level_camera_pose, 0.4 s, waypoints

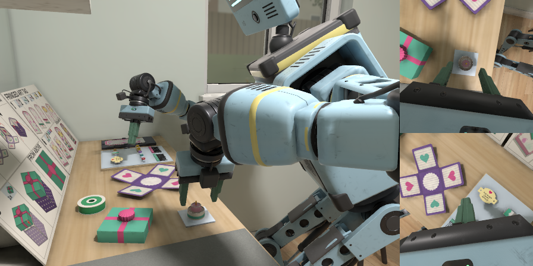R -231 245 898, -13 91 -40, -95 1 31, 0. L 0 279 553, -11 92 38, 96 0 28, 61. Base. Camera 337, 0 23 97, 100 -1 0
R442561474487591460405501531000 L500570388489592538596500528061 B500500500

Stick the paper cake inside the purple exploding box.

L499578391488592538596500529057
